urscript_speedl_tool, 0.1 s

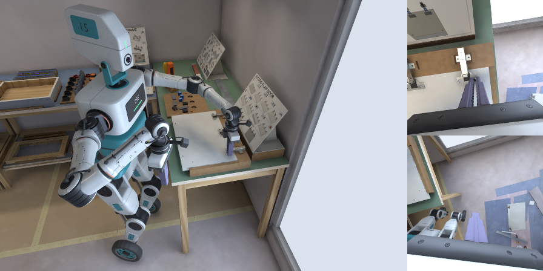R -139 748 631, 0 100 0, -19 0 -98, 0. L 148 970 1022, 0 100 0, 21 0 -98, 8. Base. Camera 1028, 1 64 77, 100 -1 0

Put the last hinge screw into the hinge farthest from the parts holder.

speedl(in_tool([0.000, 0.000, 0.000, 0.00, 0.00, 0.00]), a=5) # right
rq_move(255) # right
speedl(in_tool([0.000, -0.002, 0.010, 0.00, 0.00, 0.00]), a=5) # left
rq_move(255) # left
set_base([0.000, 0.000, 0.00])
